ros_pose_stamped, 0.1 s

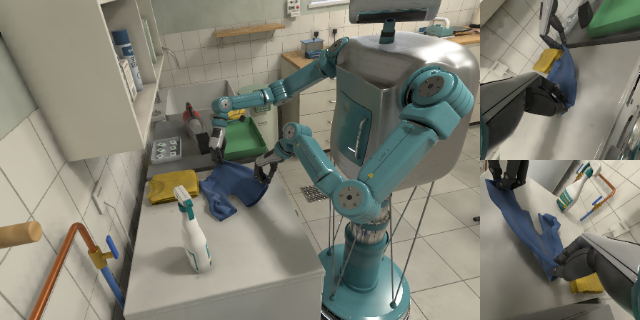R 560 -206 932, 0 0 -100, 52 86 0, 0, tips 15 39 125, 21 51 126, 6 49 125. L 407 -23 932, 0 0 -100, -91 41 0, 0, tips 14 -46 124, 24 -58 125, 3 -56 125. Base. Camera 578 795 1555, -8 -84 -53, -98 16 -10
right_pose: {position: {x: 0.5596, y: -0.2056, z: 0.9320}, orientation: {x: 0.269, y: 0.963, z: -0.002, w: 0.003}}
right_gripper: {position: 0.0000}
right_thumb: {thumb_x: 0.0153, thumb_y: 0.0387, thumb_z: 0.1248}
right_index: {index_x: 0.0213, index_y: 0.0510, index_z: 0.1258}
right_middle: {middle_x: 0.0060, middle_y: 0.0493, middle_z: 0.1245}
left_pose: {position: {x: 0.4074, y: -0.0231, z: 0.9318}, orientation: {x: 0.543, y: -0.840, z: -0.001, w: 0.000}}
left_gripper: {position: 0.0000}
left_thumb: {thumb_x: 0.0143, thumb_y: -0.0459, thumb_z: 0.1242}
left_index: {index_x: 0.0238, index_y: -0.0577, index_z: 0.1246}
left_middle: {middle_x: 0.0031, middle_y: -0.0558, middle_z: 0.1247}
base: {forward: 0.0000, left: 0.0000, turn_left: 0.000}

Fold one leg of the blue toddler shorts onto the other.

right_pose: {position: {x: 0.5456, y: -0.2047, z: 0.9709}, orientation: {x: 0.296, y: 0.955, z: -0.002, w: 0.000}}
right_thumb: {thumb_x: 0.0191, thumb_y: 0.0723, thumb_z: 0.1081}
right_index: {index_x: 0.0187, index_y: 0.0275, index_z: 0.1140}
right_middle: {middle_x: 0.0052, middle_y: 0.0404, middle_z: 0.1194}
left_pose: {position: {x: 0.4112, y: -0.0101, z: 0.9707}, orientation: {x: 0.514, y: -0.858, z: -0.005, w: -0.002}}
left_thumb: {thumb_x: 0.0191, thumb_y: -0.0770, thumb_z: 0.1079}
left_index: {index_x: 0.0202, index_y: -0.0392, index_z: 0.1159}
left_middle: {middle_x: 0.0043, middle_y: -0.0457, middle_z: 0.1199}
